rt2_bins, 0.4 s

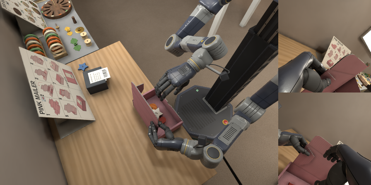R 492 22 242, 42 1 -91, 91 1 42, 68, tips 15 5 124, 21 88 125, 4 88 125, -12 88 122, -27 89 109. L 601 76 182, -2 -99 -17, -100 2 -2, 1, tips 14 -30 124, 20 -47 124, 4 -46 125, -12 -47 121, -28 -49 109. Base. Camera 728 247 832, -21 -44 -87, -87 50 -5

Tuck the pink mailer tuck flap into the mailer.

0 165 129 183 127 135 128 75 128 128 128 128 128 128 128 128 128 128 128 128 128 128 128 124 128 128 127 117 130 254 127 128 128 128 127 128 128 129 127 128 128 128 128 128 128 128 128 128
